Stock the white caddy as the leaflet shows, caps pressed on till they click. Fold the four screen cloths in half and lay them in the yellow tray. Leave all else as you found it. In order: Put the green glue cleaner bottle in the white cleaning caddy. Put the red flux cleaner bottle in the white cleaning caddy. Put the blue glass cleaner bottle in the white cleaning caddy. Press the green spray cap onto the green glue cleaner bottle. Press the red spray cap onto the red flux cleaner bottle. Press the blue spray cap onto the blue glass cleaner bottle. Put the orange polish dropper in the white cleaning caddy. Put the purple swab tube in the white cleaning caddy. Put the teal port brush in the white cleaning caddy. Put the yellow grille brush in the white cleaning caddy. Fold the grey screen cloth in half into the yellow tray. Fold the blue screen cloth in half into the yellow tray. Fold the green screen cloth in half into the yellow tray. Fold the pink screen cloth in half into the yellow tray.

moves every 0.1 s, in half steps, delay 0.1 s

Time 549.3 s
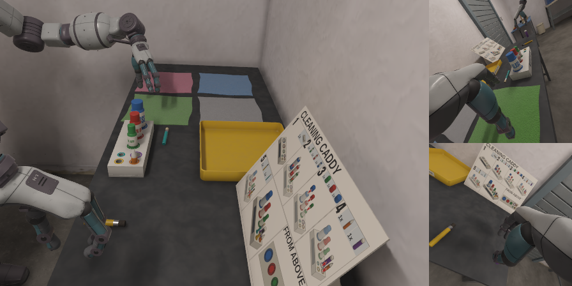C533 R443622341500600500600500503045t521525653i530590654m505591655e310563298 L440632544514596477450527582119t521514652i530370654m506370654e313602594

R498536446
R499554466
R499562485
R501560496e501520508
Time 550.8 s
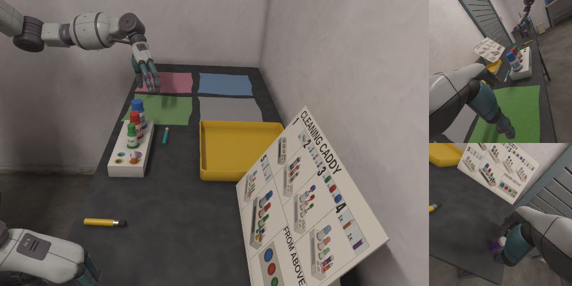C533 R443640330500600500600500503043t521526653i530590654m505590655e308567299 L440632544514596478450526582119t521514652i530370654m506370654e313602594

Rt500504500i500496500m500495500
Rt500504500i500496500m500495500
Ri500496500m500495500
Rt500504500i500496500m500495500
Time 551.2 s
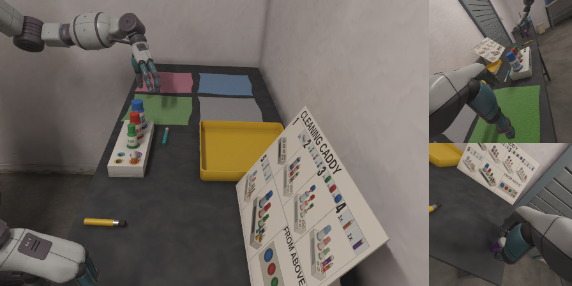C533 R443640331500600500600500503031t521532653i530584654m505583655e308567299 L440632544514596478450526582119t521514652i530370654m506370654e313602594

Rt500504500i500496500m500495500
Rt500504500i500496500m500495500
Rt500504500i500496500m500495500
Rt500504500i500496500m500495500
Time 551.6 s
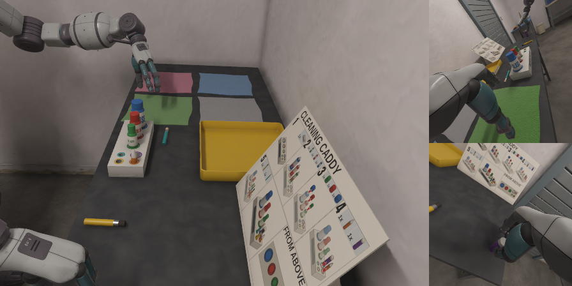C533 R443640331500600500600500503021t522537653i530579654m505577655e308568299 L440632544514596478450526582119t521514652i530370654m506370654e313602594

Rt500499500i500495500m500499500
Rt500501500i499500500m501499500
Rt500507498i500498499m501497499
Rt501512497i500496498m500496498
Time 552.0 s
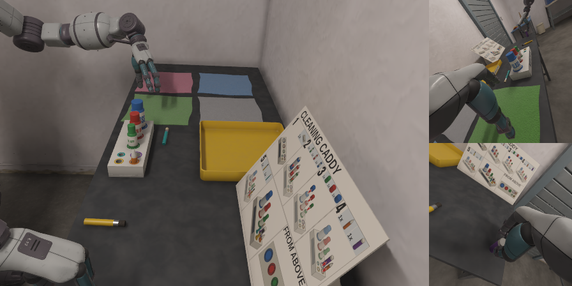C533 R443640331500600500600500503018t522537654i530576655m506575655e308567299 L440632544514596478450526582119t521514652i530370654m506370654e313602594

Ri500495498m500496498
Ri500494498m500495498
hold
R500496500
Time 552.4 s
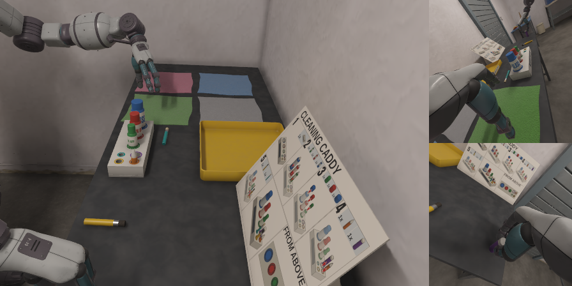C533 R443640331500600500600500503015t522539653i530575654m505574655e308568299 L440632544514596478450526582119t521514652i530370654m506370654e313602594

R499480503
R500460506
R499438509
R499426515
